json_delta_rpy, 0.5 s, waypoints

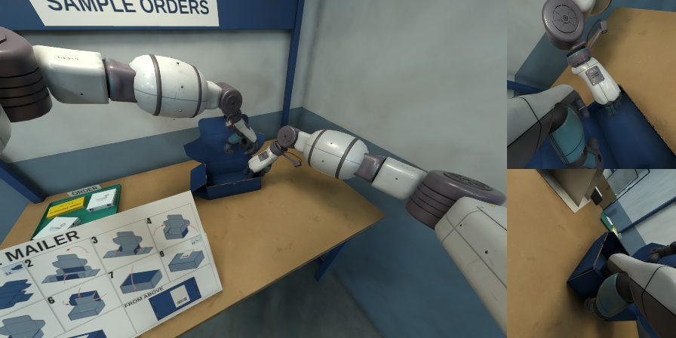R 816 20 26, 31 12 -94, -35 94 1, 5, tips 23 47 153, 29 73 154, 6 73 153. L 832 104 141, 6 39 -92, -39 85 34, 27, tips 24 -25 133, 25 -92 135, 8 -54 93. Base. Head 3 40. Camera 225 4 567, 76 4 -64, 5 -100 0

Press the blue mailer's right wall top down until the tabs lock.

{"right": {"position": {"x": 1.0, "y": 1.9, "z": -3.5}, "rotation": {"roll": 0.1, "pitch": 0.0, "yaw": -1.2}, "grip": 0.00, "thumb": {"thumb_x": 2.6, "thumb_y": 28.1, "thumb_z": -12.1}, "index": {"index_x": 0.0, "index_y": -20.1, "index_z": -8.0}, "middle": {"middle_x": 0.0, "middle_y": -9.1, "middle_z": -4.0}}, "left": {"position": {"x": -21.4, "y": 19.3, "z": 13.5}, "rotation": {"roll": -8.1, "pitch": -1.4, "yaw": 0.5}, "thumb": {"thumb_x": 0.0, "thumb_y": 0.5, "thumb_z": -0.5}, "index": {"index_x": -0.6, "index_y": -0.2, "index_z": 0.7}, "middle": {"middle_x": -0.3, "middle_y": -0.1, "middle_z": 0.3}}}
